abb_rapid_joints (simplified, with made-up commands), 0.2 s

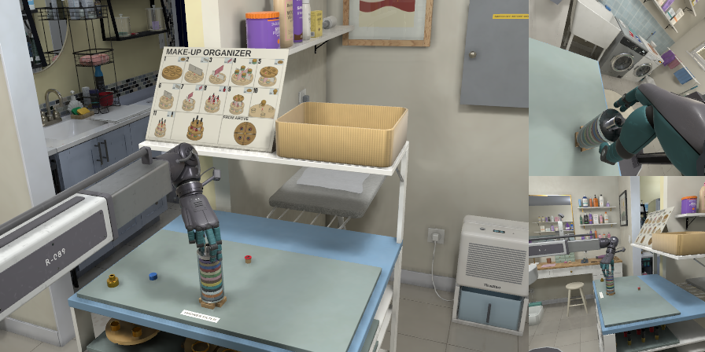R joints -4 92 190 -31 -114 122, 666 -57 162, 0 0 -100, -58 -81 0, 70, tips 15 5 122, 24 90 123, 6 90 123, -9 31 78, -19 32 70. Torso joints 697. Base. Camera -277 -718 775, 83 44 -35, 46 -89 -4
MoveAbsJ [-3.5,91.7,190.1,-30.8,-113.8,121.9], v10, fine, tool0;
g_MoveTo 69.7;
Set_thumb [14.7,5.2,121.7];
Set_index [24.0,89.6,122.8];
Set_middle [6.5,90.3,122.5];
Set_ring [-8.7,31.4,78.2];
Set_little [-18.6,31.9,70.2];
Set_torso [697.0];
Set_base [0.0,0.0,0.0];

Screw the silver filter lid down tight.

MoveAbsJ [-4.9,91.7,149.8,-35.9,-102.1,103.4], v1000, fine, tool0;
g_MoveTo 63.8;
Set_thumb [15.7,11.2,121.7];
Set_index [23.0,87.6,122.8];
Set_middle [6.5,86.3,122.5];
Set_ring [-8.3,31.2,77.2];
Set_little [-18.2,32.1,70.6];
